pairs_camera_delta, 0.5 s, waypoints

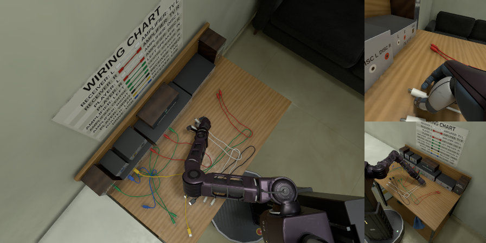R 90 -3 1263, -35 -13 93, 70 -69 17, 10, tips 13 23 105, 13 55 106, 6 36 62, -8 34 56, -18 33 50. Base. Camera 1240, 0 -24 -97

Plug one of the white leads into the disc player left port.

position x=+0 y=+2 z=+4 rotation rx=+0.0 ry=-0.1 rz=+0.0 grip=-8 thumb thumb_x=+0 thumb_y=+5 thumb_z=+0 index index_x=+0 index_y=-5 index_z=+0 middle middle_x=+0 middle_y=+0 middle_z=+0 ring ring_x=+0 ring_y=+0 ring_z=+0 little little_x=+0 little_y=+0 little_z=+0 | base forward=+0 left=+0 turn_left=+0.0
